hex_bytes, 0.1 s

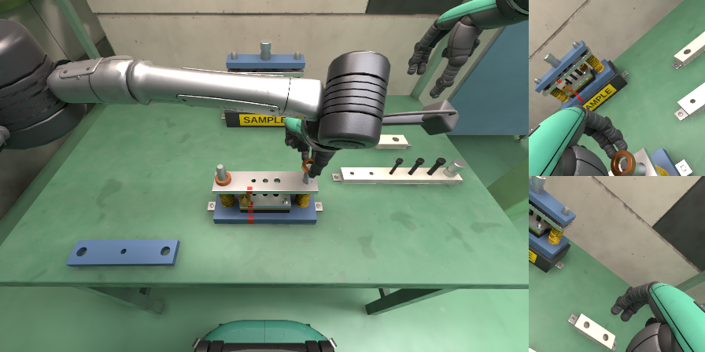R 293 202 385, 0 100 0, 2 0 100, 63, tips 15 8 125, 24 86 126, 6 86 125, -10 40 66, -22 39 59. L 87 304 271, -2 100 1, -1 1 -100, 24, tips 15 -27 124, 24 -65 125, 6 -65 125, -10 -43 56, -22 -42 51. Base. Head 0 44. Camera 464, 0 78 62, 100 0 0

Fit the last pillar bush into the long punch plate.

8008008008008008005868008008008008008008008008008008008008008008008047FF86B800800800E8A800800800800800800800800800800800800800800800800800800800800
